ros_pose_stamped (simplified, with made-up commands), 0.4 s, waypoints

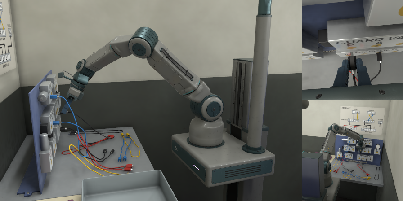R 639 -303 208, 50 -5 -87, -9 -100 0, 14. Base. Camera 648 1034 555, -30 -92 -23, -95 31 -1
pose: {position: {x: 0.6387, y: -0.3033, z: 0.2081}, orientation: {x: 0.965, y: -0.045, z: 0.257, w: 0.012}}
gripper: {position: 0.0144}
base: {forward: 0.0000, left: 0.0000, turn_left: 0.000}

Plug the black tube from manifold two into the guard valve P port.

pose: {position: {x: 0.6615, y: -0.3054, z: 0.2079}, orientation: {x: 0.965, y: -0.045, z: 0.258, w: 0.013}}
gripper: {position: 0.0005}
base: {forward: -0.0002, left: 0.0000, turn_left: -0.001}
